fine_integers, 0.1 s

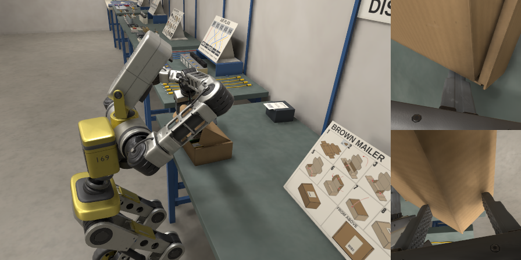R 332 92 167, 12 41 -90, -99 8 -9, 71. L 485 104 68, -11 -61 -79, 6 79 -61, 0. Base. Camera -143 -995 724, 38 79 -48, 90 -43 1
33212,9182,16724,-18800,19975,3189,7117,48515,10424,6819,-1410,-28854,9865,0,0,0,0

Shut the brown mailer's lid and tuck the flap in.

33405,9129,15907,-18520,19011,1481,6019,48536,10446,6779,-1405,-28861,9858,27,-16,-1,-1
